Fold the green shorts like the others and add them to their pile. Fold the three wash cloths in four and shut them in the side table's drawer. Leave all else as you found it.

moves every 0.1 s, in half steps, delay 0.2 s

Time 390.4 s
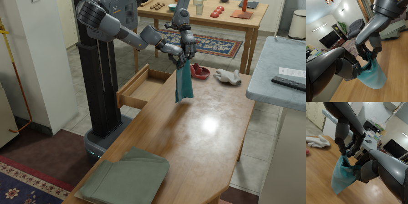C534 R533666583521598504596480479000t520544621i525561624m506560624r487555621e441584531 L545662598500597477462521590000t515459622i524443625m506442625r487450621e550589714

R497488508502492499500e480490498 L494492511501494502500t505474487i499518492m500511495
Lt504481492i499514495m500509496
L501502502t503488496i499510497m500507498
hold
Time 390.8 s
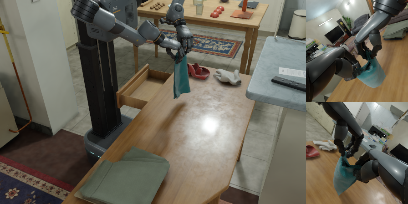C534 R530660586520598508598481490000t520544621i525561625m506560624r487555621e436580531 L541658602500598479452519586000t515459622i524443625m506442625r487450621e548586718

R501500502 Lm500507497
Lt503486495i499510496m500507497r500501500
hold
Lm500507497
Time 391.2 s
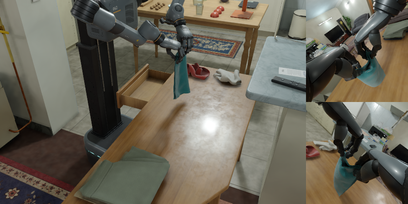C534 R531660586520598508598481490000t520544621i525561625m506560624r487555621e436580531 L541658602500598479453519586001t515460623i524443625m506443626r487450621e548586718

hold
L501500502
hold
hold
